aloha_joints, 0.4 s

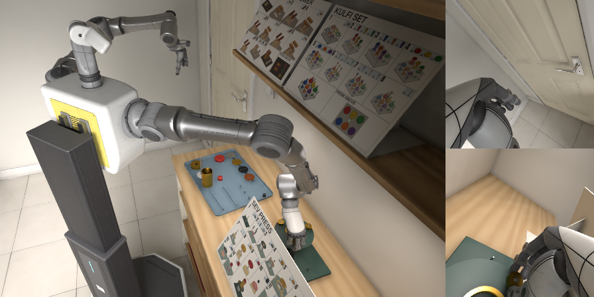R joints 28 100 -86 88 -101 61 -32, 210 -727 118, 0 0 -100, -79 -62 0, 18, tips 16 32 134, 27 66 136, 7 66 134, -11 43 69. L joints 97 47 -71 91 -112 93 -97, 662 83 488, 0 0 -100, -94 -35 0, 104, tips 9 10 133, 25 -112 135, 6 -113 135, -11 -113 131. Torso joints 924. Base. Camera -555 -843 1083, 70 39 -59, 49 -87 1
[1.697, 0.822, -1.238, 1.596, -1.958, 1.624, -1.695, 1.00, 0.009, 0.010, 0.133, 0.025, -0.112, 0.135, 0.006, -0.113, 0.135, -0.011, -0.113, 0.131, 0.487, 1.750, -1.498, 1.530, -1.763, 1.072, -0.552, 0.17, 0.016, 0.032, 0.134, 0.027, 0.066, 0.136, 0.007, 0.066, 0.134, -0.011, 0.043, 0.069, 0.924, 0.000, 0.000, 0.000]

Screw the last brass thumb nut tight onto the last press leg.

[1.698, 0.823, -1.237, 1.599, -1.957, 1.626, -1.693, 1.00, 0.009, 0.010, 0.133, 0.025, -0.112, 0.135, 0.006, -0.113, 0.135, -0.011, -0.113, 0.131, 0.413, 1.648, -1.458, 1.155, -1.137, 1.310, -0.323, 0.03, 0.018, 0.054, 0.127, 0.024, 0.054, 0.132, 0.007, 0.059, 0.131, -0.011, 0.043, 0.064, 0.924, 0.000, 0.000, 0.000]
